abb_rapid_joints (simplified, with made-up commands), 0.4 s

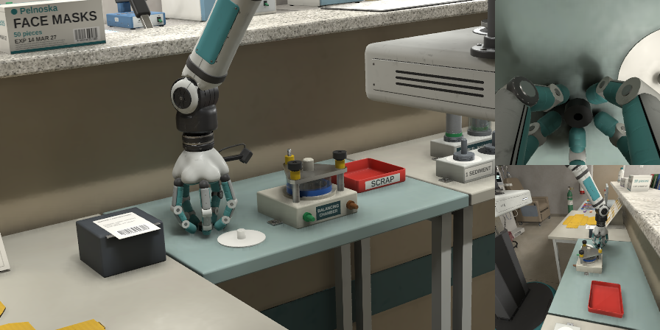R joints -22 69 78 0 33 -97, 615 226 16, 0 0 -100, -49 87 0, 36, tips 0 -27 147, 26 -8 146, 15 21 147, -15 21 147, -23 -8 147. Torso joints 799. Base. Camera -678 972 532, 81 -53 -26, -56 -82 -6
MoveAbsJ [-22.1,68.9,78.0,0.2,33.1,-97.5], v10, fine, tool0;
g_MoveTo 35.9;
Set_thumb [0.0,-26.5,147.0];
Set_index [25.6,-8.0,146.4];
Set_middle [15.2,20.6,146.5];
Set_ring [-15.2,20.8,147.0];
Set_little [-23.4,-8.2,146.6];
Set_torso [798.6];
Set_base [0.0,0.0,0.0];

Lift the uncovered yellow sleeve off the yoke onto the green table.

MoveAbsJ [-22.0,64.7,80.8,0.2,34.5,-91.5], v80, fine, tool0;
g_MoveTo 36.7;
Set_thumb [0.0,-26.3,147.0];
Set_index [24.6,-8.0,146.3];
Set_middle [15.6,21.5,146.3];
Set_ring [-15.4,20.6,146.9];
Set_little [-24.2,-8.5,146.7];
